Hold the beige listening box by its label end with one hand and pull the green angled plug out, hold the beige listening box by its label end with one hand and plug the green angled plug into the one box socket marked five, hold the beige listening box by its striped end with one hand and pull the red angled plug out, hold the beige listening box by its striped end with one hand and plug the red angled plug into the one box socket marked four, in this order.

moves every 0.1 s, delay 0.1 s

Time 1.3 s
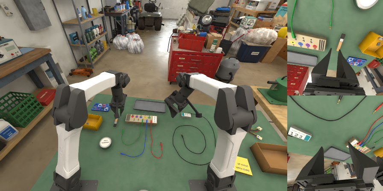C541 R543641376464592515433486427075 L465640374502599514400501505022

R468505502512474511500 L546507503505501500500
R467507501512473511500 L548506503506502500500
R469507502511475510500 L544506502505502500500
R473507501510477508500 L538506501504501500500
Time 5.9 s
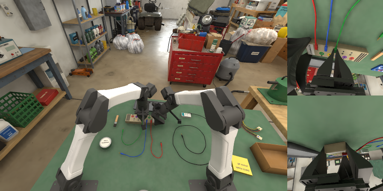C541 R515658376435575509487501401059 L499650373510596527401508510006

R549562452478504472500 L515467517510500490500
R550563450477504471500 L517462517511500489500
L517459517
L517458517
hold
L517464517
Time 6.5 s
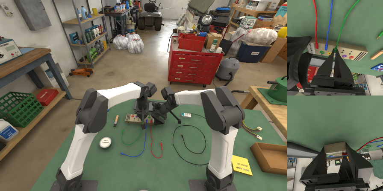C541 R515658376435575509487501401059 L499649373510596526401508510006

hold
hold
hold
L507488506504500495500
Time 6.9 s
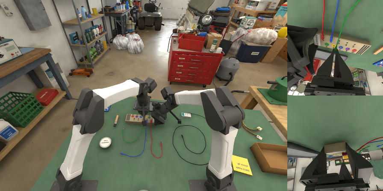C541 R515658376435575509487501401059 L501643376516593533401513511006

hold
hold
L503495502
hold
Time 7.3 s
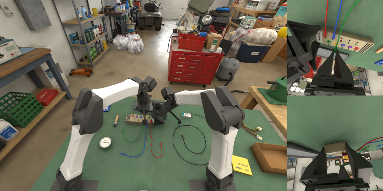C541 R515658376435575509487501401059 L502641377518592535402515511006

hold
hold
R545556456480503475500 L493496499499500500500
R538550462483503478500 L482497498497500501500
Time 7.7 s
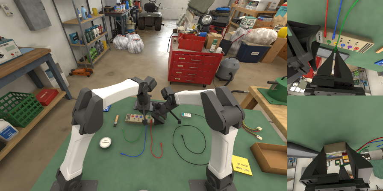C541 R515658376435575509487501401059 L502641377518592535402515511006

R531543467485502481500 L472500495496500503500
R526536474487502485500 L467502493495500505500
R520530480490502488500 L468503493494501505500
R514525484492501491500 L473504495495501504500
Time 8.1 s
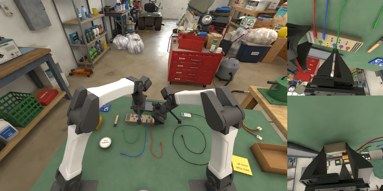C541 R515658377434575510487502401059 L491642376513595529401510510006

R514524485492501491500 L482506496
L491507497
L496504499
hold
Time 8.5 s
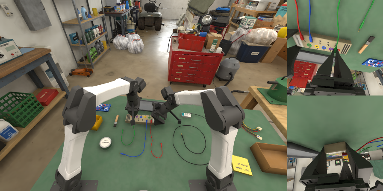C541 R515658376434575510487502401059 L485645375510596526401508510006

hold
R514524485
hold
hold
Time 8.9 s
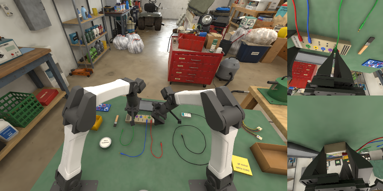C541 R515658377434575510487502401059 L485646375510596526401507510006

hold
L500499501
L500502501502501499500
L500504501
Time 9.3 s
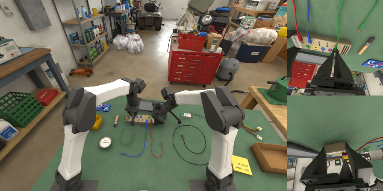C541 R515658377434575510487502401059 L485646375510596526401507511006

L499506501
L500505501
L499505501
L500503501500500500500
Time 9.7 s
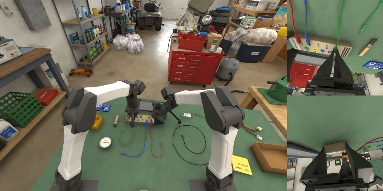C541 R515658377434575510487502401059 L485649375510596527401508511006

hold
hold
hold
L499507499
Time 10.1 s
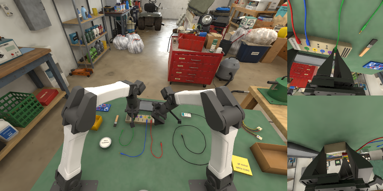C541 R515658377434575510487502401059 L485649375510596527401508511006

L498513497499500502500
L495518495497499503500
L492521492495499504500
L491523489493500506500
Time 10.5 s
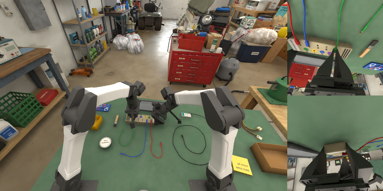C541 R515658377434575510487502401059 L485650374510596527401508511006

L489528485491500507500
L484534481488500509500
L483540475486500511500
L478545471484500513500
L475549468482500514500
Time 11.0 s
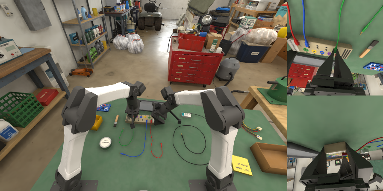C541 R515658377434575510487502401059 L485651374510596526401507511006

L474549467481500514500
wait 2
R511520489494501493500 L483533476487500510500
R508515492495500495500 L490520486493500506500
R505512495497500496500 L495508493497500502500
R503509497498499497500 L500497500501500499500
R504508499 L501495501502500498500
L502495500
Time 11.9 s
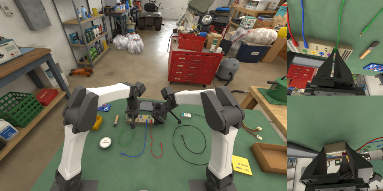C541 R515657377434575510488502401059 L485651375510596527401508510006

hold
L502496501502500499500
hold
hold
L502496501501500498515
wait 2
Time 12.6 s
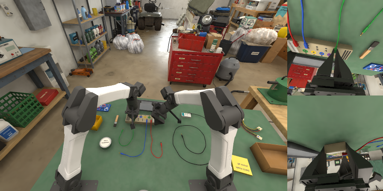C541 R515657377434575510488502401059 L485651375510596527401508510011

L502495500502500499500
L502494501
L500487500502503499500
R505507497 L499479500502508498500
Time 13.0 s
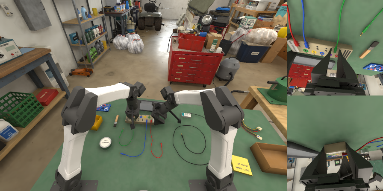C541 R515657377434575510488502401059 L485651374511596527401508511021

R512507495499500498500 L500479502504517495500
R520506493499500499500 L500487505506524493500
R526506492499500499500 L497493506508528491500
R525505493499500499515 L495496506508529491540
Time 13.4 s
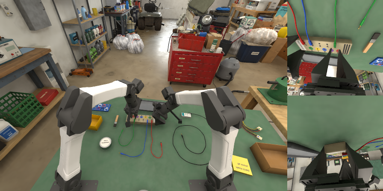C541 R518657376433574510488503401059 L485645375524593528408513536021

R517504494 L495497506508529491540
L496497506508529491540
L496497504508529491526
R505501496 L496497504508529491500
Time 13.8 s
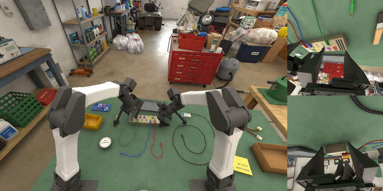C541 R523657376433574510488503401074 L483645377543587524427517567066

R507489496 L496498504508529491500
R507474497499502498500 L496499504508529491500
R503463500498511497500 L495502503507529492500
R499462501497520496500 L495505502506528492500
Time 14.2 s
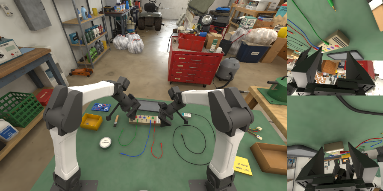C541 R524654374434575509488501401074 L481644379561578512462515591075

R497473500495527495500 L495506502505526492500
R494485498494529494460 L496506501505523493500
R493493498493531494460 L497504502505519495500
R492495500494531494463 L497502502503514496500
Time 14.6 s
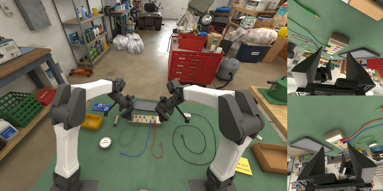C541 R523644373448581525451495413047 L479646379570571493502508600075

R492495501494531494500 L498501502501508497500
R492496500494531494500
R492500499494532494500
R493504497493531494500 L500501500500500500500
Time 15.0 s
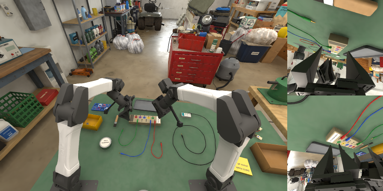C541 R520642373468588536419494442022 L479646380571569487512505599075

R493505496492531493500
R494504496492530493500 L499501501
R494504497494528494500
R495505497494526494500 L499501501
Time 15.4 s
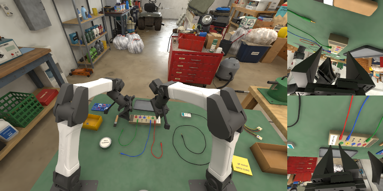C541 R517644372491593535402498482022 L479646380571569487512505599075

R495505498495521495500
R496504498496516496500
R498503499498509498500
hold
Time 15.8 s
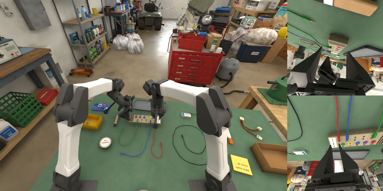C541 R516645371504595530400502507022 L479646380571569487512505599075

R500501500
hold
R499501500 L500502500
R497503501500501502500 L501506500503498499500
R494505502501501504500 L502512501507497497500
R492509500501501505500 L502518500507497497500
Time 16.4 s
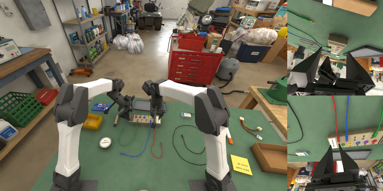C541 R515646371504595530401500510022 L479648380572568490511502599075

R495511500501501504500 L503519501506497498500
R495509498500501503500 L504517501
R497506500 L504513499
hold
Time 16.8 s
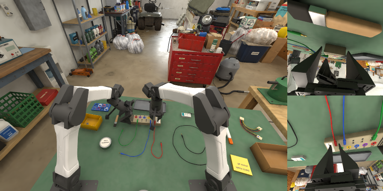C541 R513650371500595530401497511022 L480656380574567497508496600075

R499501500 L501503500
R500501499500500501500
L500502499499500500460
L500502498499500500460
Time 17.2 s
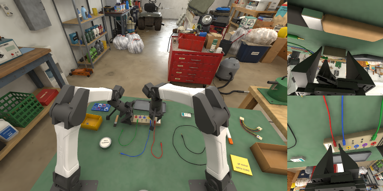C541 R513650371500595530401496512022 L481656380574567497508495600075

L501502498500501500460
L500502499500500500490
L501502498499500500490
L500502499499500500490
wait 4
R498499500501500501500
hold
R499499501502500501500
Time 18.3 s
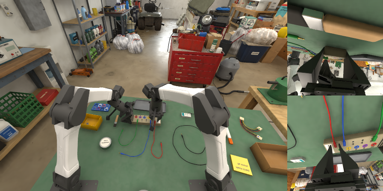C541 R513651371500595531401496512022 L481656380574567497508496600059

R499499501
R500499500501501501478
hold
hold
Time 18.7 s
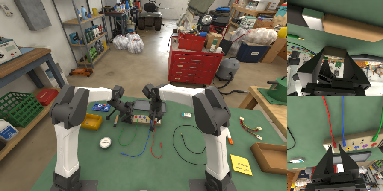C541 R513651371499595531401495512013 L481656380574567497508496600059

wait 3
R498496502502500501500 L492515490496500506500
R496493504503500502500 L484528481492500512500
R495489507505500503500 L474541472488499518500
R493484509506500504500 L466553464484498523500
R491479512508500505500 L457564455480498529500
R489473514510500506500 L450574448477498533500
R487470515511500507500 L448575447477498534500
R486468516511500507500 L448575447
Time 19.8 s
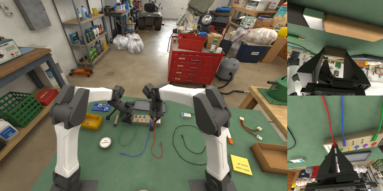C541 R512650372499594533401495512007 L480658379572569496508497600060

R487469516 L449574448477498533500
R487468516 L449573448
R487469515510500506500
R487471515
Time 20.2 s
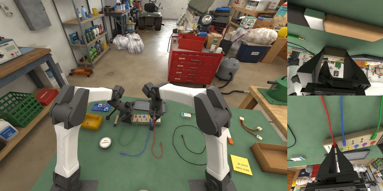C541 R512648372500594534401496512007 L480658379572569496508498600060

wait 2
R490479513508501506500 L459561456481499527500
R491483510506500505500 L468548465485499521500
R493488507505500504500 L477538472488499516500
R496492506503500503500 L486525481492500510500
R497496503502500501500 L495513490496500504500
R498500500501500500500 L503503498499501500510
R500503501500500501500 L504502499500501499500
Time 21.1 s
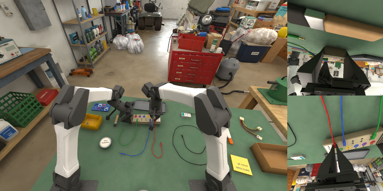C541 R512648371501594534401497512007 L481656380574567497508496600059

R500505501
R499505500500500501500 L503503500
R499504501500500501500
R498503501 L504502500500501499500
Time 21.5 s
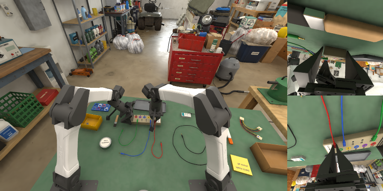C541 R513651371500595532401496512007 L481657380574567497508496600069

R498503501500500502500 L505502500500502498500
L505502500
hold
hold
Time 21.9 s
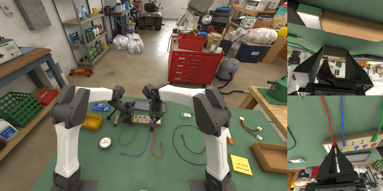C541 R513651371500595532401496512007 L482657380575566496509496599069

L502502500500501500460
L503502500500501500460
L503502499500501500460
hold
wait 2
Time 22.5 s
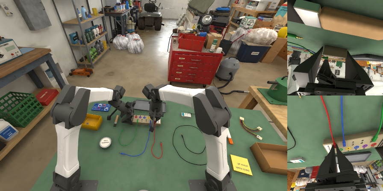C541 R513651371500595532401496512007 L482656380575566496510495599069

L500503500500500500460
L500503500500500500490
L502503499500500500490
L502503499500500500490
L500503500
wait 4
R498497503501500501500 L492516492496500506500
R496494505502500502500 L483529484492499511500
R494490507503500503500 L474541475489499517500
R493485510505500504500 L468553465485499522500
R491480513507500505500 L458565458482498528500
R489475515508500506500 L451576451479497533500
R488472517509500507500 L449577449478497534500
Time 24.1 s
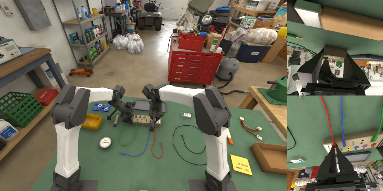C541 R513651371500595532401495512007 L482658379574567495510497599059

R487470518510500507500
R487469517
R489469518510501506500
R489471518
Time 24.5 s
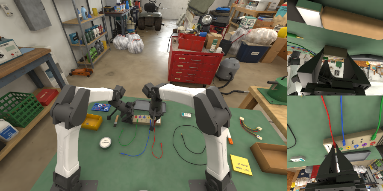C541 R513649371500595532401496512007 L482658379573568495509497600059

R489474518
hold
hold
hold
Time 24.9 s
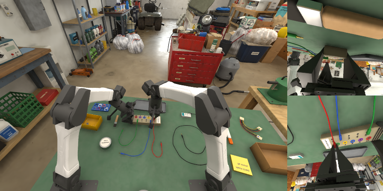C541 R511646374498594535401493512007 L482658379573568495509497600059

hold
hold
hold
R492485503503500502500 L456566458481498528500
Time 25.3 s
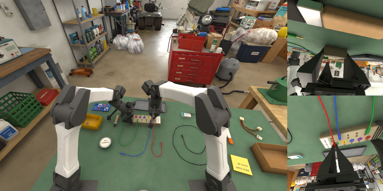C541 R511646374497593536401493512007 L482658379573569495509497600059

R487487499500500500500 L461558465484498524500
R477490499498500499500 L466551470486498520500
R468498498497500498500 L473542476489499517500
R466505497497500497500 L480533481491499513500
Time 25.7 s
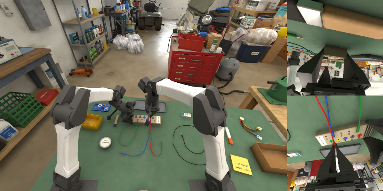C541 R504641374496594535401492511007 L482657380573568497509496600059

R470507497497500497500 L484525487493499510500
R480507498 L486524487494499509500
R488507500
R495505500 L486525487
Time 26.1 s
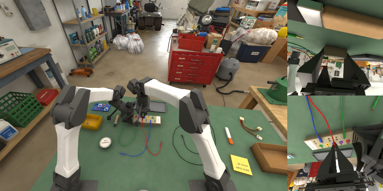C541 R493644373498595532401495511007 L482657380574567497508495600059

hold
R499501500
hold
L487523489494499508500
L493513493497500504500
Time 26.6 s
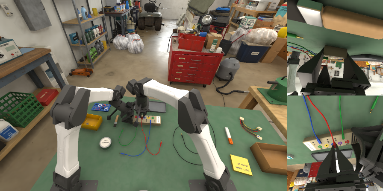C541 R493644373498595532401494511007 L482656380574567497509495599059

L501504497499501500500
L501503499500501500500
hold
hold
L500504499500501500510
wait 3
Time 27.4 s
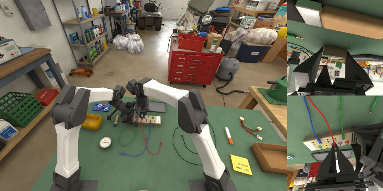C541 R493644373498595532401494511007 L482656380574567497509495599069

L499503499
L497502500
L496501500500500501500
L494500501
L493499501500499501460
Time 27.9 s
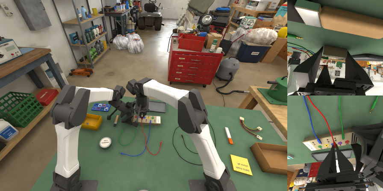C541 R493644373498595532401494511007 L482656380574567497509494599069

L494500501500499501460
L497499501500499501460
L497499500500499501490
L497499501500499501490
L497499500500500501490
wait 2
L498499501
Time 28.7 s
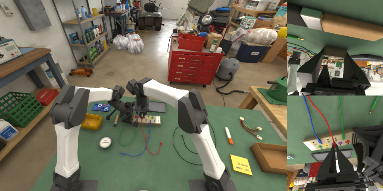C541 R493644373498595532401494511007 L480656380574567497509495599059

L498499501500499501500
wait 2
R497504498499501500500
R494506497498501500500
R495509498
R498511499
R499510499
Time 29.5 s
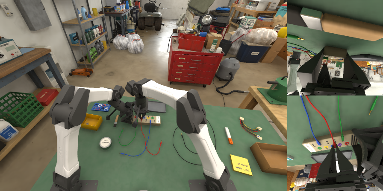C541 R491646372498595531401495512007 L480656380574567497509495599059

R499509498
R499506499499500500500
R499505499
hold
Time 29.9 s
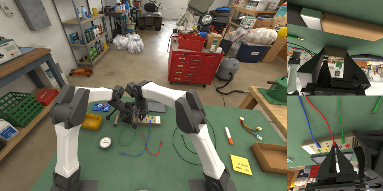C541 R492648372499595531401495512007 L480656380574567497509495599059

hold
R500510498 L495503498499499503500
R502515498498500499500 L492508495498498505500
R503519494497499498500 L489512494496498507500
R505523491495499496500 L486517491495498508500
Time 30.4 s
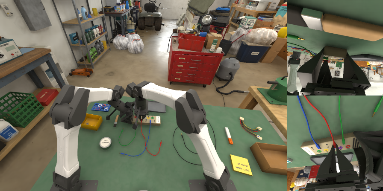C541 R492649373499595531401495512007 L481657380574568497509495599059

R510526490493500494500 L484521489494497510500
R513530487491500493500 L482525486492497512500
R515536481489499490500 L477530485491497514500
R520543478487499488500 L477533482490497515500
R525550475484500486500 L476534482
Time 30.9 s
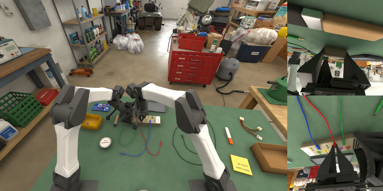C541 R492651372499595530401495512007 L480657380573568497509496600059

R527555470483499484500
R527555470483499484500
R529551472483500485500
hold
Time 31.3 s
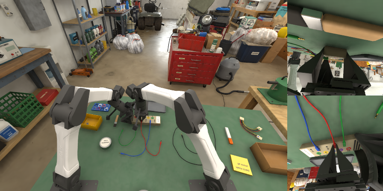C541 R492652372499596530401496512007 L480657380573568497509495600059

R528551470
R526548472 L477532482
R520537480488500489500 L481525486492497512500
R510522490493500494500 L485517491495497509500
R504507498497500498500 L491509494497498506500
R496494504501500502500 L494503499499498504500
R495492505502500503500 L495502499499498504500
hold
